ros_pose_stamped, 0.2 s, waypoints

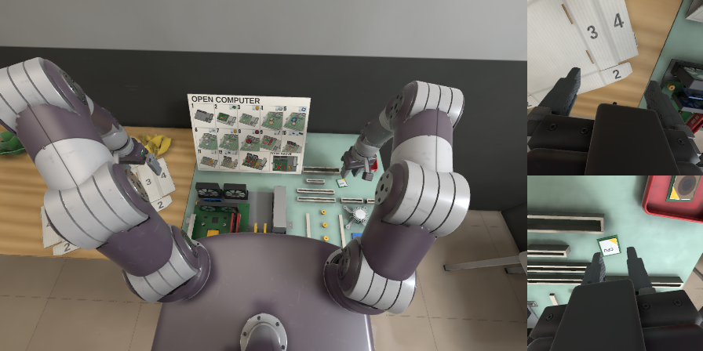R 446 -295 59, 0 0 -100, 22 -97 0, 34. L 369 425 152, 1 0 -100, 0 -100 0, 94. Base. Camera 7 5 807, 48 2 -88, 5 -100 0
right_pose: {position: {x: 0.4457, y: -0.2948, z: 0.0590}, orientation: {x: 0.994, y: 0.113, z: -0.002, w: 0.002}}
right_gripper: {position: 0.0337}
left_pose: {position: {x: 0.3685, y: 0.4253, z: 0.1522}, orientation: {x: -1.000, y: 0.000, z: -0.003, w: 0.001}}
left_gripper: {position: 0.0940}
base: {forward: 0.0000, left: 0.0000, turn_left: 0.000}

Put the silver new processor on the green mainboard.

right_pose: {position: {x: 0.4363, y: -0.2858, z: 0.0383}, orientation: {x: 0.992, y: 0.122, z: -0.005, w: -0.001}}
left_pose: {position: {x: 0.3689, y: 0.4249, z: 0.1522}, orientation: {x: -1.000, y: 0.000, z: -0.003, w: 0.002}}
